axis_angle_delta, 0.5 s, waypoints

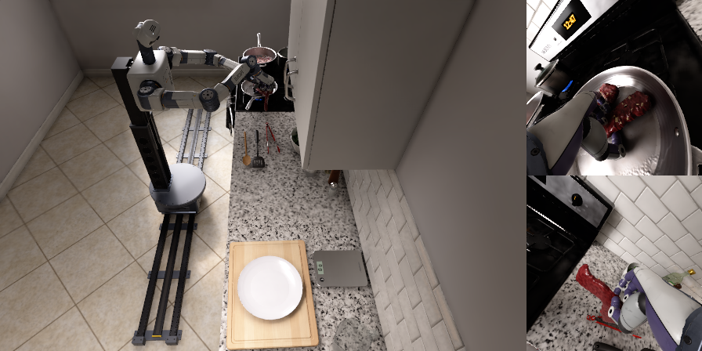R 718 -33 233, 1 0 -100, 100 -9 1, 0, tips 17 43 104, 18 58 109, 6 45 63, -10 43 56, -22 41 51. L 677 261 26, 3 0 -100, -87 -50 -3, 25, tips 16 -22 106, 16 -80 106, 6 -44 74, -10 -40 66, -21 -39 60. Base. Camera 664 -1693 1333, 1 67 -75, 100 -1 1

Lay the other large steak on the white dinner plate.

right position: 0.3 0.1 -0.1; rotation: -0.18 0.98 -0.04 0.1; thumb: 0.3 1.3 -0.7; index: 0.4 -1.7 -1.1; middle: 0.0 0.0 0.0; ring: 0.0 0.0 0.0; little: 0.0 0.0 0.0
left position: -0.5 -0.1 -1.5; rotation: -0.13 0.99 -0.02 1.5; gripper: 0.1; thumb: 0.2 -1.7 -0.5; index: 0.3 2.1 -0.4; middle: 0.0 0.0 -0.6; ring: 0.0 0.0 -0.5; little: 0.1 -0.1 -0.4
base: 0.0 0.0 0.0
